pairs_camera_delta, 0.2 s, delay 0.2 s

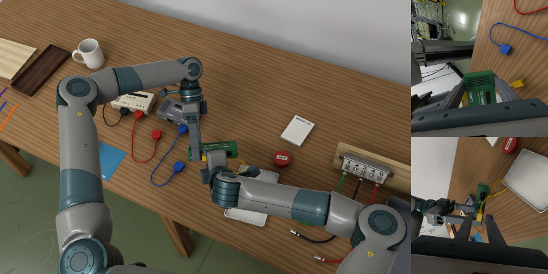R 10 65 1279, -17 -23 96, 11 96 25, 36. L -25 49 1356, 10 96 25, 4 -26 97, 77. Camera 2090, -10 -54 -84

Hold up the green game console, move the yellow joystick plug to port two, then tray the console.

R: position x=-3 y=-4 z=+17 rotation rx=-0.2 ry=-0.4 rz=+0.3 | L: position x=+0 y=+0 z=-1 rotation rx=-0.1 ry=+0.2 rz=-0.1 grip=-10
